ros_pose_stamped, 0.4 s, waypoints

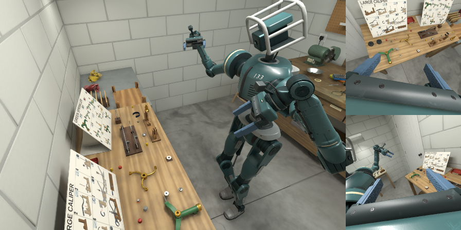R 285 -358 531, 40 91 -7, 91 -41 -13, 110. L 419 338 480, 60 -35 -72, -51 -86 0, 110. Base. Camera 785 771 896, -24 -78 -58, -95 31 -2
right_pose: {position: {x: 0.2855, y: -0.3581, z: 0.5306}, orientation: {x: -0.637, y: -0.361, z: -0.546, w: 0.409}}
right_gripper: {position: 0.1100}
left_pose: {position: {x: 0.4191, y: 0.3377, z: 0.4802}, orientation: {x: 0.894, y: -0.243, z: 0.364, w: 0.097}}
left_gripper: {position: 0.1100}
base: {forward: 0.0000, left: 0.0000, turn_left: 0.000}

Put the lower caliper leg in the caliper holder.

right_pose: {position: {x: 0.2858, y: -0.3586, z: 0.5305}, orientation: {x: -0.637, y: -0.360, z: -0.546, w: 0.409}}
left_pose: {position: {x: 0.4195, y: 0.3372, z: 0.4802}, orientation: {x: 0.894, y: -0.243, z: 0.364, w: 0.097}}
base: {forward: 0.0472, left: -0.0656, turn_left: 0.076}
